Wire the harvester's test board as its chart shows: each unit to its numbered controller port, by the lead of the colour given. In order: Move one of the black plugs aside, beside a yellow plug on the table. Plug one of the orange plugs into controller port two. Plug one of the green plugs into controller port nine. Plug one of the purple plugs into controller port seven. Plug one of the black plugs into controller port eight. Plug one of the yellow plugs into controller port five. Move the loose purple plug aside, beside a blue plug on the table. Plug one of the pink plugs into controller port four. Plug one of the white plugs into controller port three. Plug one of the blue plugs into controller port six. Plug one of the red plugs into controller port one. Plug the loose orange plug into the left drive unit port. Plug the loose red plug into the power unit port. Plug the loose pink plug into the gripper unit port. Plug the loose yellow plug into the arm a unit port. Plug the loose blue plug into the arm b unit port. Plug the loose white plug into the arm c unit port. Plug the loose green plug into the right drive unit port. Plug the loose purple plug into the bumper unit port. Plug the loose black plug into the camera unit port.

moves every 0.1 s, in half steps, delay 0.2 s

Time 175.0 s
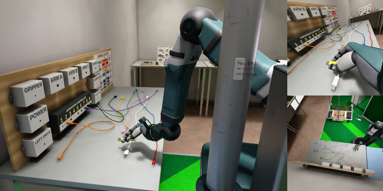C518 R478610437417555503503501600004t516533625i516559626m506545564e537498393

R538500533500510500500 B502500525
R539500534500510500500 B501500524
R539500534500512500500 B501500524
R538500533500510500500 B501500524
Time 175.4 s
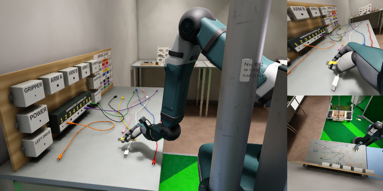C518 R478610437417555502503501600004t516533625i516559626m506545564e536498394

R538500533501510498500 B502500524
R536500531501510498500 B502500524
R536500531500510500500 B501500523
R538500530500510500500 B501500523
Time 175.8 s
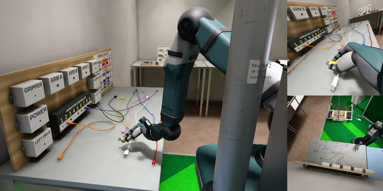C518 R478610437417556503504500600004t516533625i516559626m506545564e536497395

R536498529500510500500 B501500522
R535500530500510500500 B501500521
R533500529500510500500 B501500520
R533500529500510500500 B501500520
